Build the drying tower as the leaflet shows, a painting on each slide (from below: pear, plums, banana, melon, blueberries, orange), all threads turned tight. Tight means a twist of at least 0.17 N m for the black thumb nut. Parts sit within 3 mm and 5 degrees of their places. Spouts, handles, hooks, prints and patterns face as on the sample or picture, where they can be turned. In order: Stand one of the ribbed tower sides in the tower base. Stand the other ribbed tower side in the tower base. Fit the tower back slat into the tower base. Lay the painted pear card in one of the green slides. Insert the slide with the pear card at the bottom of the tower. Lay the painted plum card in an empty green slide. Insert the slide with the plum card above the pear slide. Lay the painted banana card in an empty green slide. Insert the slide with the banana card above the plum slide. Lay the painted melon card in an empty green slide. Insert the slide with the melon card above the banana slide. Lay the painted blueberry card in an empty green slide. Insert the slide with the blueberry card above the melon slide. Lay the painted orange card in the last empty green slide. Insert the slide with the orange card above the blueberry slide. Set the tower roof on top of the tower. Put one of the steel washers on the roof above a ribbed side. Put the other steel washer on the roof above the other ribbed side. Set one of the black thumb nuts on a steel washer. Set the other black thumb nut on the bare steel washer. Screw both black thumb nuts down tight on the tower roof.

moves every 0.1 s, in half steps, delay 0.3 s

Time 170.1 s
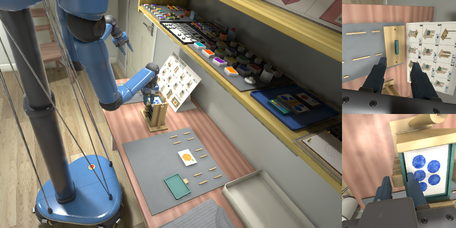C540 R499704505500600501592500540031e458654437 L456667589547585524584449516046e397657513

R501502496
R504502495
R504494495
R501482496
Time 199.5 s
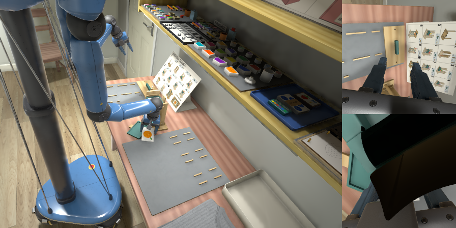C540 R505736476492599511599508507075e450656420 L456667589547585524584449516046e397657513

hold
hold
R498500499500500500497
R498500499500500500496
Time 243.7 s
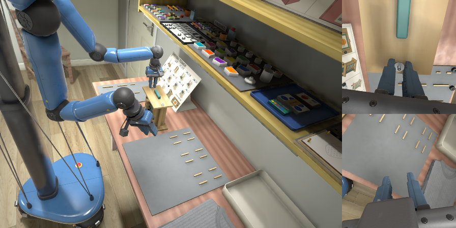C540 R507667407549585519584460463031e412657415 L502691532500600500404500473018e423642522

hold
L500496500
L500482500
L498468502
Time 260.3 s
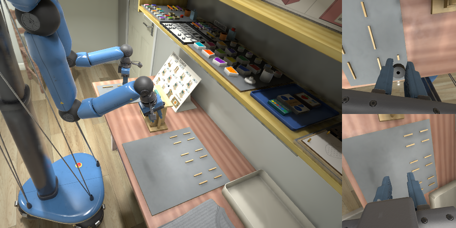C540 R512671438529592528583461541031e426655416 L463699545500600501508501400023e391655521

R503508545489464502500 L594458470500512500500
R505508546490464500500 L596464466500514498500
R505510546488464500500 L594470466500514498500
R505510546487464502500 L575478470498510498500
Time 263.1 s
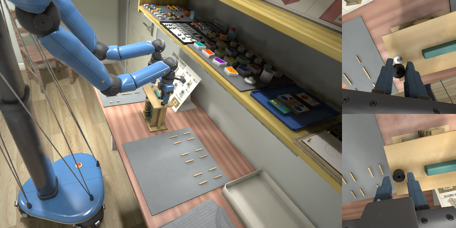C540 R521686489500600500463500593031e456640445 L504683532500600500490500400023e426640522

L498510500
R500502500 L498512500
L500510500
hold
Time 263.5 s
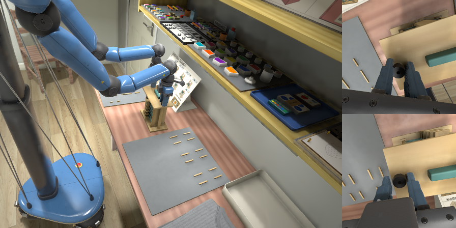C540 R520690489500600500463500593031e455640444 L504688531500600500490500400023e426640522

hold
R502500500500500500494
hold
hold
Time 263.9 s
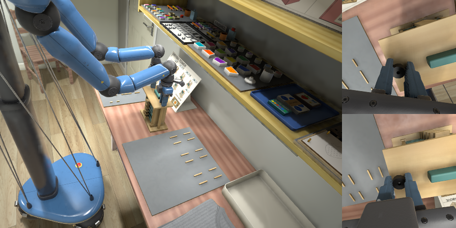C540 R520690489500600500463500593024e455640444 L504690531500600500490500400023e425640522

L502500500500500500510
L502500500500500500507
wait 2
L500500500
hold
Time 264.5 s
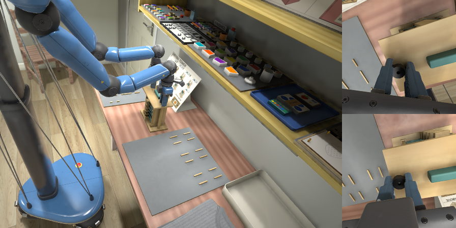C540 R520690489500600500463500593024e455640444 L504690531500600500490500400033e426640522

L496500499
L490500500
L489500502500500500488
L494500501
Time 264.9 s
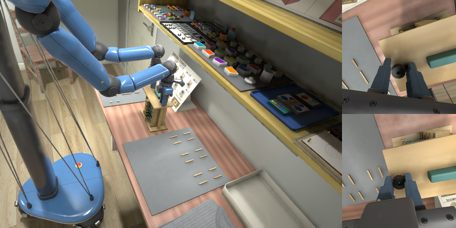C540 R520690489500600500463500593024e455640444 L504690531500600500490500400030e425640522

hold
hold
L498500500500500502494
hold
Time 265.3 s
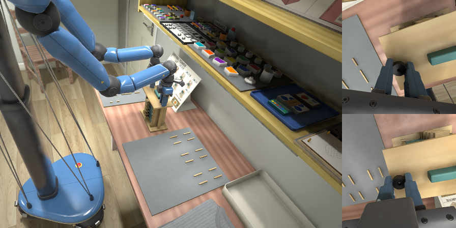C540 R520690489500600499463500593024e455640444 L503690532500600500490500400023e424641522

hold
R502500500502544500500 L498500502500544500500
R502500500500588500500 L498500502500588500500
R502500500500602500500 L498500502500602502500
R502500498500602500500 L498500502500602500500
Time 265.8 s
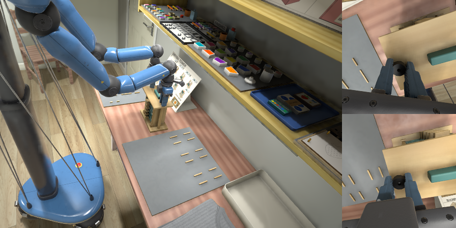C540 R520690489500600499485501599024e455640444 L503690531500600500468500405023e424641522

R502500498500604500500 L498500502500604500500
R502500498500604498500 L500500502502604500500
R502500498500604498500 L500500502502604500500
R502500498500604498500 L499500504500604500500
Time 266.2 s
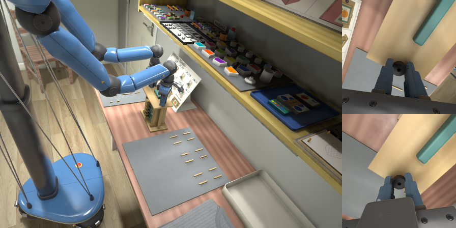C540 R520690489499600500550501586024e455640445 L503690531500600500415500447023e424641522

R500500498500604498500 L499500504500604500500
R500500498500604498500 L499500504502604500500
R500500498500606500500 L502500502500604498500
R500500498498606500500 L502500502500604498500
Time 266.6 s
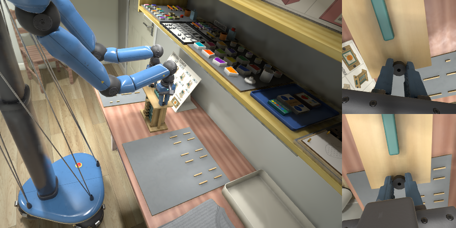C540 R520690489499600500597501526024e455640444 L502690531500600499403500523023e424641522

R500500498498604500500 L502500502500604498500
R500500498498602500500 L502500502500602498500
R500500498498602500500 L502500502500602498500
R500500498498604500500 L502498500500604498500
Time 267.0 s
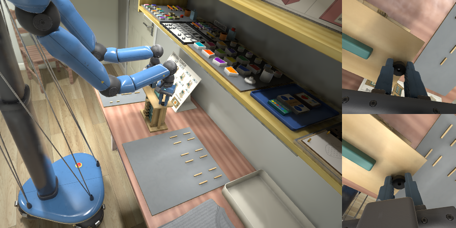C540 R521690489499600500586501449024e455640444 L502690531499600500448500585023e424641522

R498500498498604500500 L502498500500602498500
R498500498498602500500 L502498500500602498500
R498500500498602500500 L502498500500602498500
R498500500498602500500 L502498500498602500500
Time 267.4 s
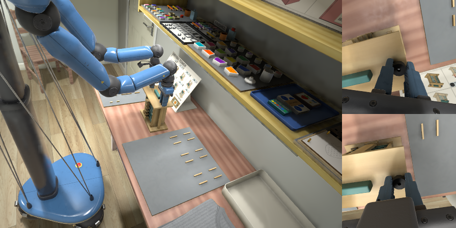C540 R521690489500600501524501403024e455640444 L502690532499600500523500597023e424641522

R498500500498602502500 L502498498498604500500
R498500500500602502500 L502498498498604498500
R500500500500604500500 L502498498498604500500
R500500500500604502500 L500498498500602500500
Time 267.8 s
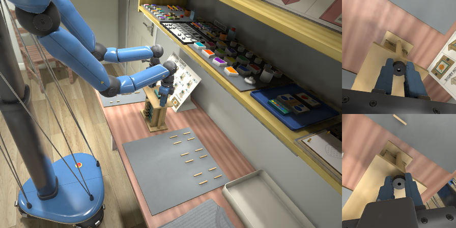C540 R521690489500600500440500420024e455640444 L502690532500600500590500543023e424641522

R500500500500602502500 L500498498500602500500
R500500500500602500500 L500498498498602500500
R500500500500602500500 L500498498498604500500
R500500500500602502500 L500498498500604500500
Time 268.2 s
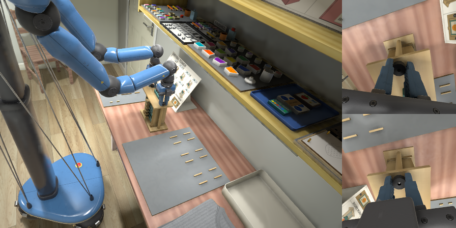C540 R521690489500600500403500476024e455640444 L502690532500600500597500476023e424641522

R500500500500602502500 L498498498500602500500
R500500500500596500500 L498498500500594500500
R500500500500560500500 L498498500500558500500
L500498500500520500500
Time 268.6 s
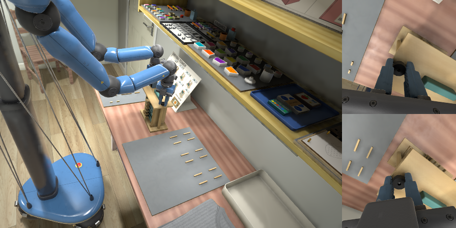C540 R520690489500600500415500552024e455640444 L503690532500600500551500414023e424641522

hold
hold
R502498500500500500510 L500498500500500500510
R502498500500500500505 L498498500500500500505
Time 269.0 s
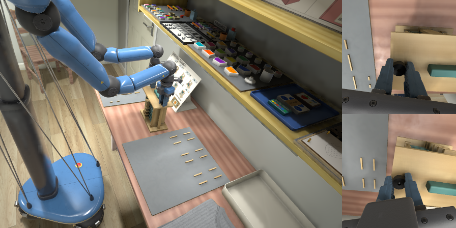C540 R520690489500600500431500573024e455640444 L503690532500600500528500404023e424641522

hold
R500500500
hold
hold
L500500500
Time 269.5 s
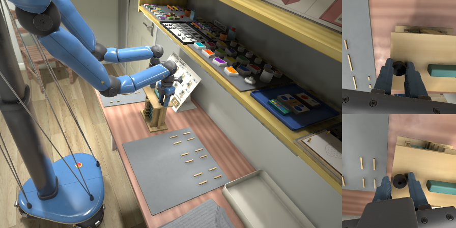C540 R521690489500600500431500573030e455640444 L502690532500600500527500404028e424641522

hold
R500500500500478500500 L500500500500476500500
R500500500500436500500 L500500500500436500500
R498498500500406500500 L500498500500408500500
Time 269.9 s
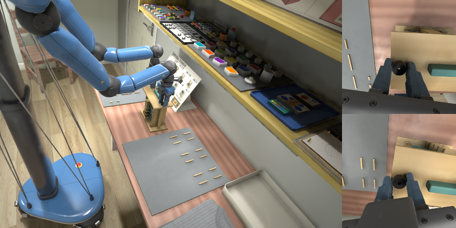C540 R521690489500600500431500573029e455640444 L502690532500600500528500404028e424641522

R498498500500398500500 L500498500500398500500
R500500500500398500500 L498498500500398500500
R500500500500398502500 L498500500500398500500
R500498500500398500500 L500500500500398500500
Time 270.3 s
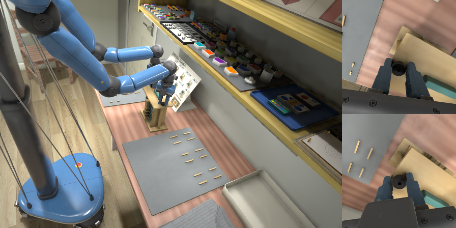C540 R521690489500600500400500509029e455640444 L502690532500600500584500446028e424641522

R500498500500398500500 L500500500500398500500
R498500500500398500500 L500498500500398500500
R500500500500398500500 L500500500500398500500
R500500500500398500500 L500500500500398500500
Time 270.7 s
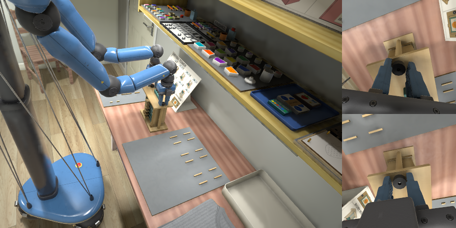C540 R521690489500600500423500436029e455640444 L502690532500600500598500521028e424641522

R500498500500398500500 L498498500500398500500
R498498500500398500500 L500498500500398500500
R498500500500398500500 L500500500500398500500
R500500500500398500500 L500500500500398500500
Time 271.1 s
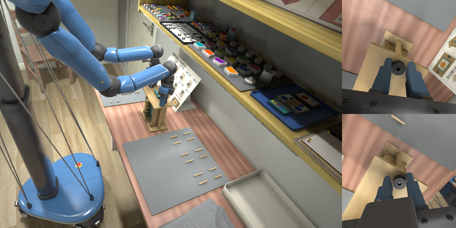C540 R521690489500600500490500400029e455640444 L502690532500600500555500584028e424641522

R500500500500398500500 L498500500500396500500
R500498500500398500500 L500498500500398500500
R500498500500398500500 L500498500498398500500
R500500500500396500500 L500500500498398500500
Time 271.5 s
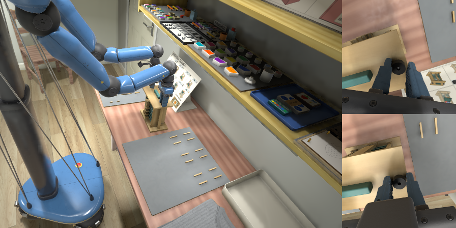C540 R521690489500600500556500417029e455640444 L502690532500600500488500599028e424641522

R500500500500398500500 L498500500500398500500
R500498500500398500500 L498498500500398500500
R498498498500398500500 L500500500500398500500
R498500498500398500500 L500500500500398500500
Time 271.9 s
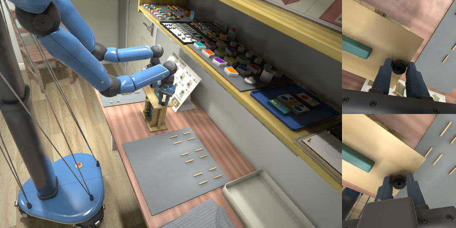C540 R521690489500600500600500490029e455640444 L502690532500600500416500554028e424641522

R500500500500398500500 L500498500500396500500
R500500500500420500500 L500498500500420500500
R500500500500462500500 L500500500500464500500
hold
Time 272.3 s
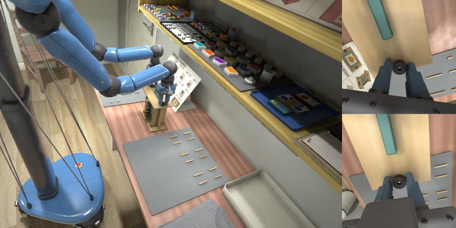C540 R521690489499600500583500556029e455640444 L502690532500600500401500488028e424641522

L498500498500500500500
R498498500500500500490 L498500498500500500490
L500498500
hold
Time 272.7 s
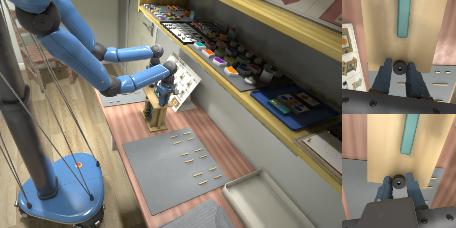C540 R521690489499600500573500569029e455640444 L502690532500600500404500473028e424641522

R500500500
hold
hold
R500500500500524500494 L502500500500524500500
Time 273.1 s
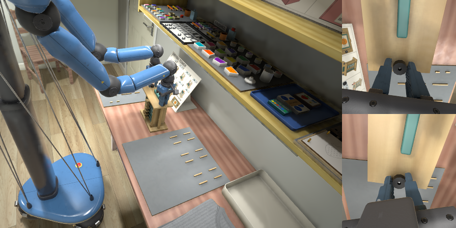C540 R521690489499600500572501569024e455640444 L502690532500600500404500473024e424641522

R500500500500566500500 L502500500500566500494
R500500500500594500500 L502500500500594498500
R500500500500602500500 L502500500500602498500
R500500500500602500500 L500500500500602500500
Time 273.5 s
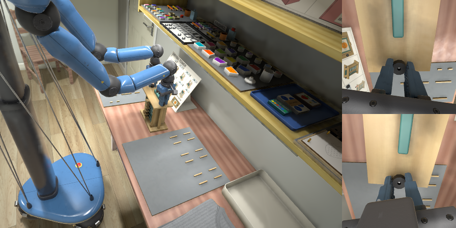C540 R521690489499600500591500542024e455640444 L502690532500600500400500505023e424641522

R500500500498602500500 L500500500500602500500
R500500500498602500500 L500500500500602500500
R500500500500602500500 L500500500500602500500
R500500500500602500500 L500500500500602500500
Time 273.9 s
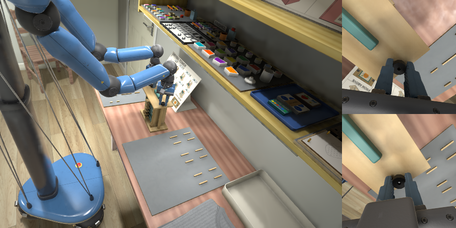C540 R520690489500600500594500465024e455640444 L502690532500600500433500574023e424641522

R500500500500602500500 L500500500500602500500
R500500500500602500500 L500500500500602500500
R500500500500602500500 L500500502500602500500
R500500500498604500500 L500500502500604500500
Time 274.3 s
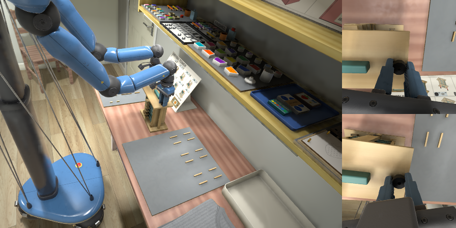C540 R520690489500600500551500414024e455640444 L502690531500600500495500600023e424641522

R500500500498604500500 L500500502500604500500
R500500500500602500500 L500500502500602500500
R500498498500602500500 L500500502500602500500
R500498498500602500500 L500498502500602500500
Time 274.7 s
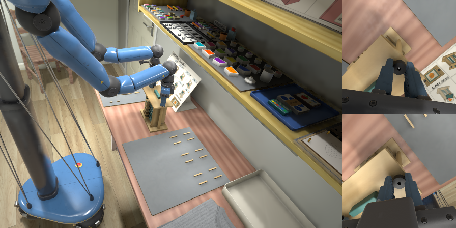C540 R520690489500600500465500406024e455640444 L502690531500600500574500567023e424641522

R500498498500602502500 L500498502500602500500
R500498498500602502500 L500498502500602500500
R500498498500602500500 L500498502500602500500
R500498498500602500500 L500498502500602500500
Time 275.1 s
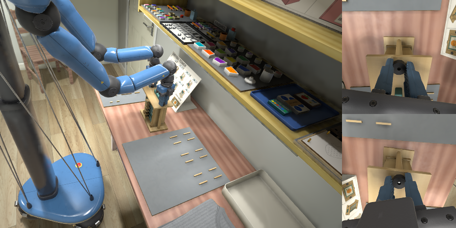C540 R521690489500600500414500449024e455640444 L502690531500600500600500505023e424641522

R500498498500604500500 L502498502500602500500
R500498498500604502500 L502498502500602500500
R500498498500602502500 L500498502500602500500
R500498498500578502500 L500498500500578500500
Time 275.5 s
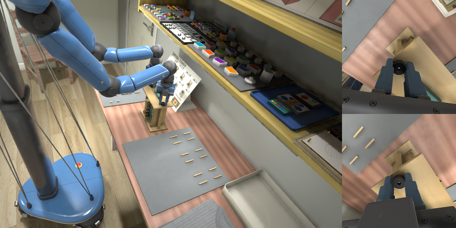C540 R521690489500600500403500526024e455640444 L502690531500600500574500433023e424641522

R498498498500538500500 L500498500500538500500
hold
hold
hold
